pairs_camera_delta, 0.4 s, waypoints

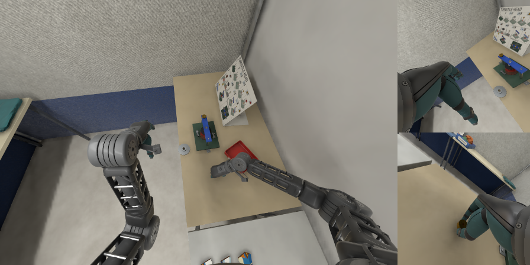R 106 258 792, 0 45 89, -98 18 -9, 11, tips 16 28 124, 15 63 126, 7 45 63, -10 43 56. L -182 32 510, 0 46 89, 15 88 -45, 96, tips 15 12 123, 21 -106 124, 4 -106 125, -13 -107 122. Base. Head -9 63. Camera 848, 0 -46 -89

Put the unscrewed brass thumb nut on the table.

R: position x=+0 y=+2 z=+3 rotation rx=+0.0 ry=+0.1 rz=+0.1 grip=-11 thumb thumb_x=+2 thumb_y=+17 thumb_z=-5 index index_x=+3 index_y=-17 index_z=-6 middle middle_x=+0 middle_y=+0 middle_z=+0 ring ring_x=+0 ring_y=+0 ring_z=+0 | L: position x=+0 y=+0 z=+0 | base forward=+0 left=+0 turn_left=+0.0 | head pan=+0.0 tilt=-0.1
